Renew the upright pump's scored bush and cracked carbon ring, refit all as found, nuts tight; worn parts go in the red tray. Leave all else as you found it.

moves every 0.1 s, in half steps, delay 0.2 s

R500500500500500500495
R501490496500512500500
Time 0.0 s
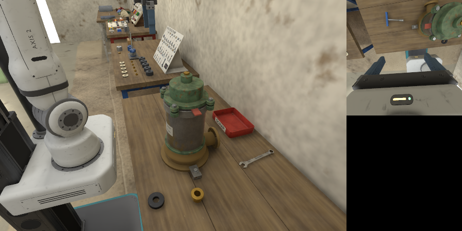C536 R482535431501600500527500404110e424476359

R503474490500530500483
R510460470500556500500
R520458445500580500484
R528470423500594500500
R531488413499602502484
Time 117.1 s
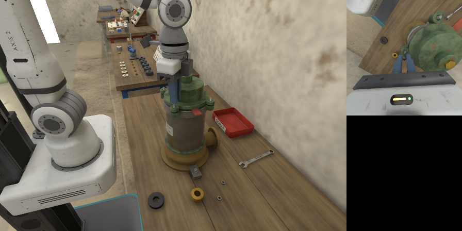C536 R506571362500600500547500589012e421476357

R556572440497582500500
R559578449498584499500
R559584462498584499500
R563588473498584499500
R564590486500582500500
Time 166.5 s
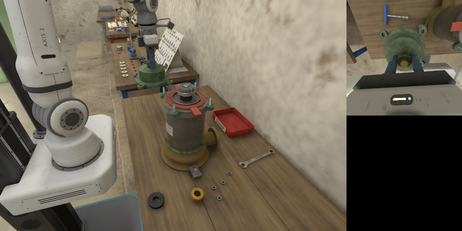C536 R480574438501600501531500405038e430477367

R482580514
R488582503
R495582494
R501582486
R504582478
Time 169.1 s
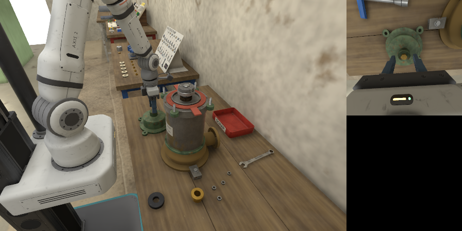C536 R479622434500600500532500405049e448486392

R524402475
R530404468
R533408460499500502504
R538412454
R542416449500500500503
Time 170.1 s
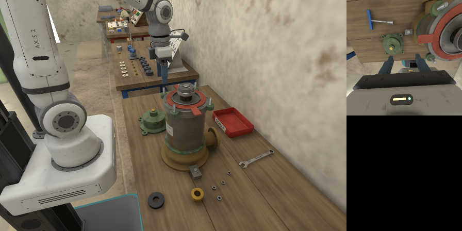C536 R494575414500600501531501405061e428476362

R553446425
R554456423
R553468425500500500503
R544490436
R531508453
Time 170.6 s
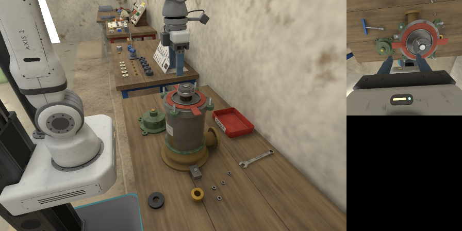C536 R508560395500600500531500405065e426476359

R517522475
R504526491
R500518497
hold
hold
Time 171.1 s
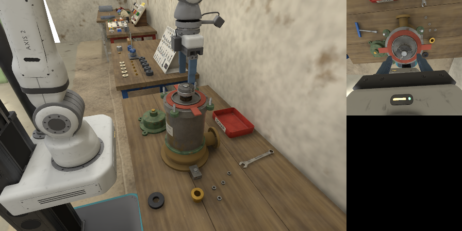C536 R514562384500600501531501405068e429476359

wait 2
R500512503
R500524503
R502530501
R500528500
R498524499
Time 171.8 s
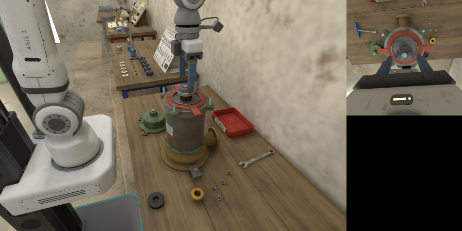C536 R515565384500600500531500405068e430476359

R498520499
R500512500
hold
hold
R500498500500500500460
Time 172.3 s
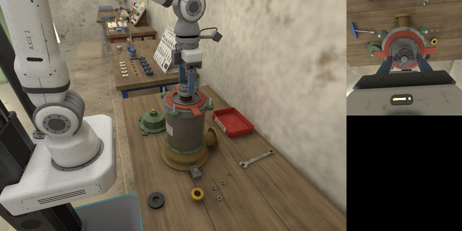C536 R515571384500600500531500405068e432476360

R500498500500500500460
R500500500500500500460
R500500500500500500460
R500500500500500500490
R500500500500500500490
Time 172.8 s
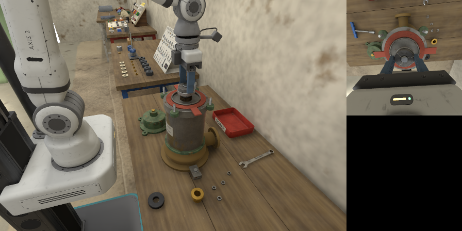C536 R515571384500600500531500405053e432476360

R500500500500500500490
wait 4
R500482500
R502462501
R508448503
R519448512
R540468523
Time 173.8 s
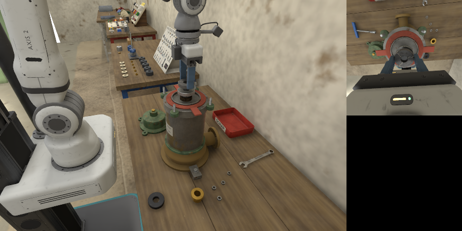C536 R515566385500600500531500405053e431476360

R559494535
R576524543
R580542546
R580554546
R578560547
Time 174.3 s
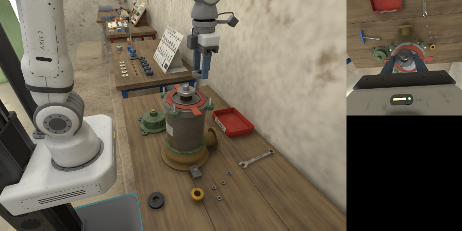C536 R528564392500600500531500405053e441478363

R574564544
R574566544
R571568542
R570572541
R567574541
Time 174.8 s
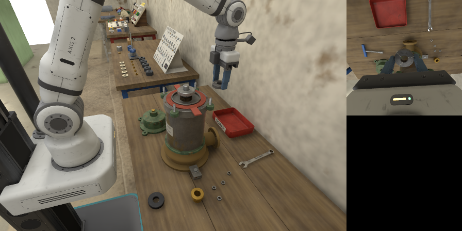C536 R548580404500600500531500405053e465487373

R567574541
R565576540
R563578536
R560582533
R556582533
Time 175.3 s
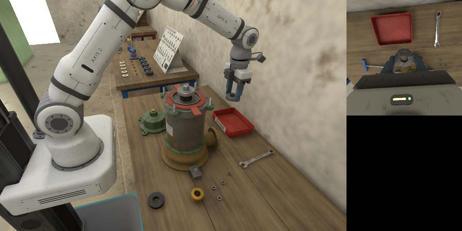C536 R566599415500600500531500405053e485502382

R545576527
R531566519
R516548509
R505532504
R500516500
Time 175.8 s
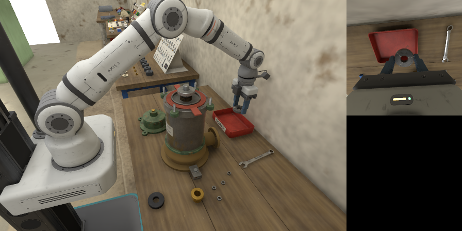C536 R578619422500600500531500405053e499520389

hold
hold
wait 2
R498516506
R497536510
R496554512499502502500
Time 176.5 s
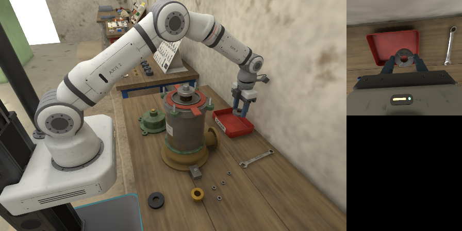C536 R578622422500600500531500405053e501523390

R497558508
R498552503
R500544500
R498538499
R498538499
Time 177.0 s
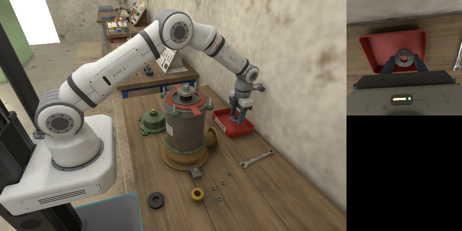C536 R577635424499600500530500405053e504529392

R500534500
R500530500500500500510
R500516500
hold
hold
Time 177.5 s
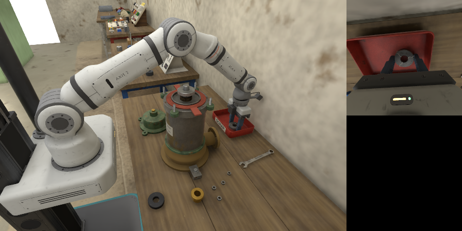C536 R577644424499600500530500405053e506535393

hold
hold
hold
R500482500
R500460500
R500444500
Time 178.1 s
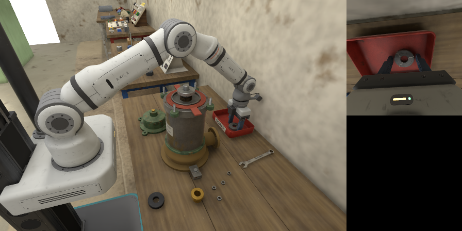C536 R577645424499600500530500405063e506535393

R497436498
R487424490
R476410482500500500503
R465404473
R457406467
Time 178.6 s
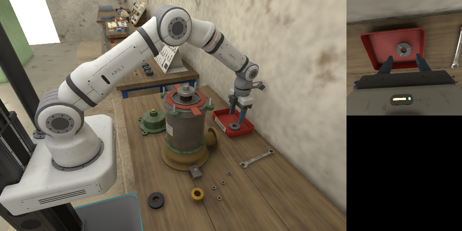C536 R576628423500600500530500405063e502526391

R450408464
R445410463
R442412461
R440416459
R438418460500500500503
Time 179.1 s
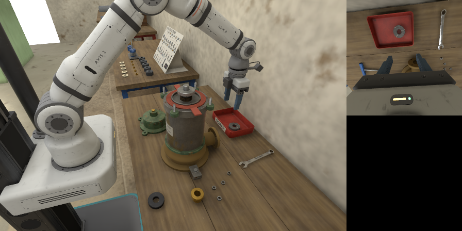C536 R563604414500600500530500405066e488505384

R436420459
R433422459
R432424458
R430426456
R430426456
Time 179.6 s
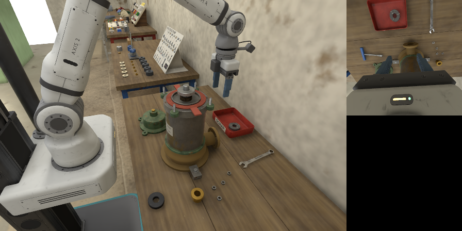C536 R546583403501600500530500405069e468489374

R427430457
R424434457499500502503
R423440456
R424450457
R437470464
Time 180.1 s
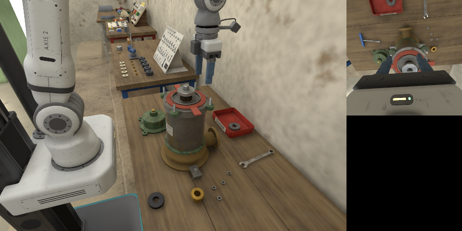C536 R527565392500600500530500405069e445479365

R452490473
R474510485
R492522494
R500518500
hold
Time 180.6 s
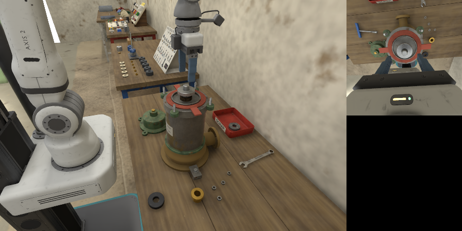C536 R514561384500600500530500405072e429476359

hold
hold
hold
R501518498
R500534497
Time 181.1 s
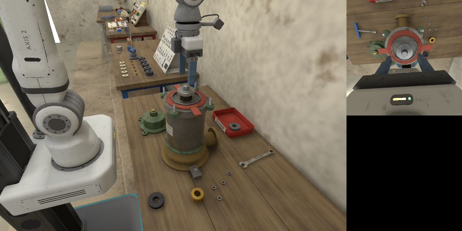C536 R514563385500600500530500405072e430476359

R501544498
R500540500
R498534499
R500526500
R500514500
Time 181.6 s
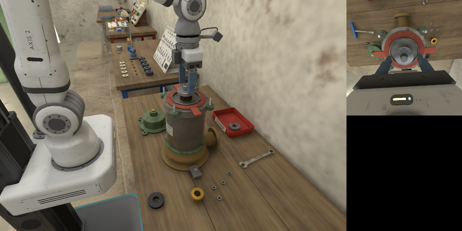C536 R515572384500600500530500405072e432477360

hold
hold
R498500499500500500460
R500500500500500500460
R500500500500500500460
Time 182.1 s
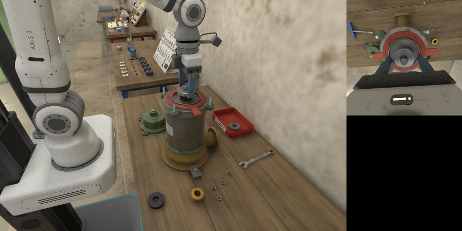C536 R515574384500600500530500405072e434477361

R500498500500500500460
R500500500500500500490
R500500500500500500490
R500500500500500500490
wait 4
R500480500
R500462500
R499448504
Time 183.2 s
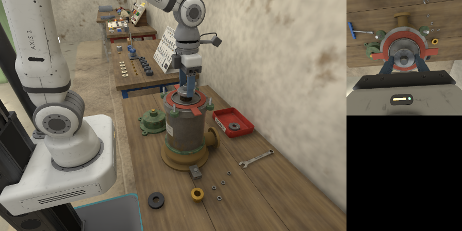C536 R515574384500600500530500405057e434477361

R497448513
R492458540
R486476567
R486498590
R492516600
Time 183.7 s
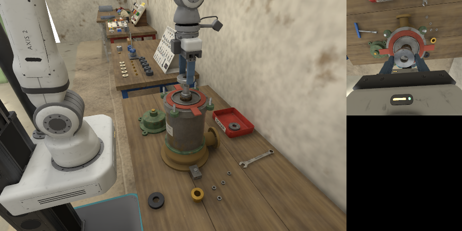C536 R514563388500600500530500405057e430476360

R501536601
R509550597
R519564587
R526574575
R533584563
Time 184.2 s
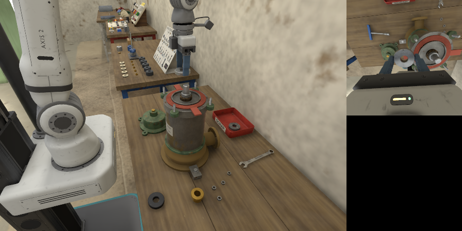C536 R513569413500600499530499405057e439478367

R534592551
R537596541
R537600531
R535602520
R532604514
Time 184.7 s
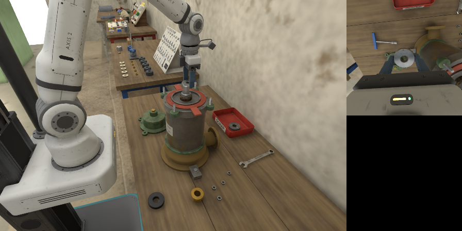C536 R521591429500600500530500405057e456485382

R528606509
R525608507
R520608503
R516604499
R508592499
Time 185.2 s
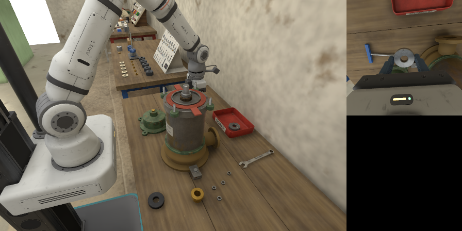C536 R529619433500600500531500405057e473497393

R504576498
R501554498
R501538498
R500528500
R500524500498500499512
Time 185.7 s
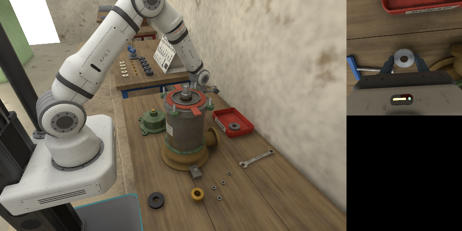C536 R531641433500600500531500405057e484510400

R498514499
R498502499500500500500
hold
hold
hold
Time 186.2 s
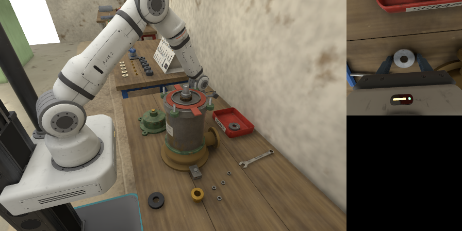C536 R531646433500600500531500405069e486513402

R500482500
R500458500500500500497
R501432498
R505414494
R510402490
